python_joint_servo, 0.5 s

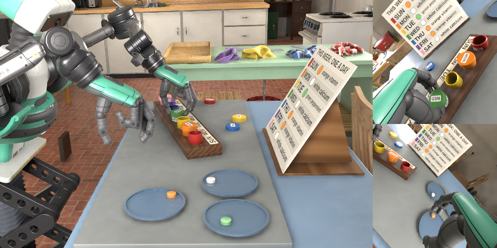R joints 116 99 -70 128 97 -78 17, 432 -335 140, 0 0 -100, 97 26 0, 55, tips 15 11 124, 24 82 125, 7 82 125, -10 40 66, -21 39 60. L joints 132 39 -103 120 72 -76 80, 513 46 69, 1 1 -100, -100 9 -1, 34, tips 15 -22 124, 24 -70 125, 5 -71 125, -10 -42 56, -22 -42 51. Torso joints 129. Base. Camera 592 -1100 434, -5 94 -33, 100 4 -3
right.servo_j([2.020, 1.731, -1.226, 2.242, 1.694, -1.358, 0.292])
right.gripper.move(0.055)
right.move_thumb(0.015, 0.011, 0.124)
right.move_index(0.024, 0.082, 0.125)
right.move_middle(0.007, 0.082, 0.125)
right.move_ring(-0.010, 0.040, 0.066)
right.move_little(-0.021, 0.039, 0.060)
left.servo_j([2.305, 0.676, -1.790, 2.101, 1.252, -1.319, 1.399])
left.gripper.move(0.034)
left.move_thumb(0.015, -0.022, 0.124)
left.move_index(0.024, -0.070, 0.125)
left.move_middle(0.005, -0.071, 0.125)
left.move_ring(-0.010, -0.042, 0.056)
left.move_little(-0.022, -0.042, 0.051)
torso.move(0.129)
base.move(0.000, 0.000, 0.000)

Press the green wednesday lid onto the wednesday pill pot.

right.servo_j([2.020, 1.729, -1.225, 2.240, 1.694, -1.360, 0.292])
right.move_index(0.023, 0.082, 0.125)
right.move_middle(0.006, 0.082, 0.125)
left.servo_j([2.299, 0.679, -1.790, 2.103, 1.251, -1.320, 1.398])
left.gripper.move(0.020)
left.move_thumb(0.015, -0.030, 0.123)
left.move_index(0.023, -0.066, 0.125)
left.move_middle(0.006, -0.066, 0.124)
left.move_little(-0.021, -0.041, 0.051)
